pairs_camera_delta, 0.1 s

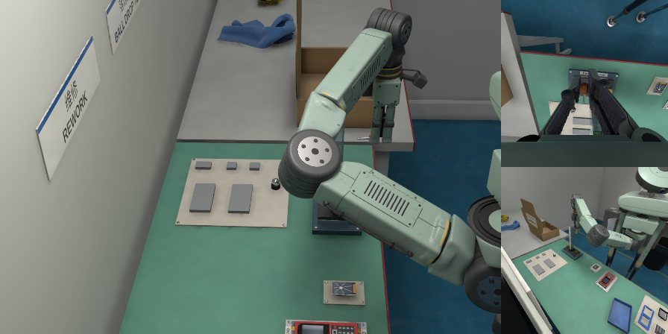R 278 -73 1587, 3 81 59, 0 59 -81, 12. Base. Camera 1059, -4 -81 -58

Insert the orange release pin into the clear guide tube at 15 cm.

position x=-17 y=+12 z=-25 rotation rx=-0.5 ry=+4.2 rz=+2.7 grip=-3 | base forward=+0 left=+0 turn_left=+0.0
